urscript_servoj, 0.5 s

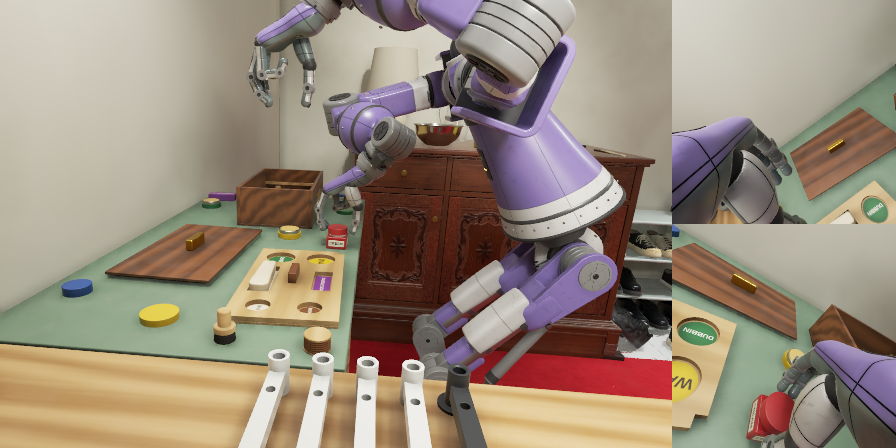R joints 106 -5 -104 113 46 -113 135, 356 103 807, 0 0 -100, 95 -32 0, 50, tips 16 15 124, 24 80 126, 6 80 125, -10 42 60. L joints 139 82 -78 127 84 -86 44, 441 298 1072, 0 0 -100, -100 2 0, 45, tips 15 -9 125, 21 -71 127, 4 -67 126, -10 -40 66. Torso joints 360. Base. Camera 285 1036 1072, 8 -96 -27, -100 -9 4
servoj([1.8576, -0.0825, -1.8098, 1.9793, 0.8048, -1.9647, 2.3638]) # right
rq_move(121) # right
set_thumb([0.016, 0.015, 0.124]) # right
set_index([0.024, 0.080, 0.126]) # right
set_middle([0.006, 0.080, 0.125]) # right
set_ring([-0.010, 0.042, 0.060]) # right
servoj([2.4215, 1.4279, -1.3530, 2.2133, 1.4733, -1.4948, 0.7646]) # left
rq_move(136) # left
set_thumb([0.015, -0.009, 0.125]) # left
set_index([0.021, -0.071, 0.127]) # left
set_middle([0.004, -0.067, 0.126]) # left
set_ring([-0.010, -0.040, 0.066]) # left
set_torso([0.360])
set_base([0.000, 0.000, 0.0000])

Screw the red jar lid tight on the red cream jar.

servoj([2.0272, 0.1963, -1.9489, 2.2078, 0.5786, -1.3064, 1.6616]) # right
rq_move(118) # right
set_thumb([0.015, 0.014, 0.124]) # right
set_index([0.023, 0.080, 0.126]) # right
set_middle([0.006, 0.081, 0.125]) # right
set_ring([-0.010, 0.040, 0.066]) # right
servoj([2.4225, 1.4276, -1.3524, 2.2126, 1.4741, -1.4963, 0.7642]) # left
rq_move(137) # left
set_thumb([0.015, -0.009, 0.124]) # left
